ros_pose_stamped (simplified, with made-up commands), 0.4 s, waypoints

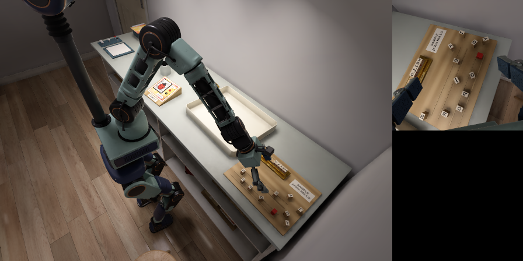R 381 -502 987, 41 -47 -79, -77 -64 -2, 138. Base. Camera -96 -673 1714, 38 54 -75, 83 -55 3
pose: {position: {x: 0.3805, y: -0.5019, z: 0.9872}, orientation: {x: 0.853, y: -0.407, z: 0.300, w: 0.130}}
gripper: {position: 0.1380}
base: {forward: 0.0000, left: 0.0000, turn_left: 0.000}

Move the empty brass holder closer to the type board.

pose: {position: {x: 0.4021, y: -0.4880, z: 0.9781}, orientation: {x: 0.859, y: -0.405, z: 0.286, w: 0.132}}
base: {forward: 0.0000, left: 0.0001, turn_left: 0.000}
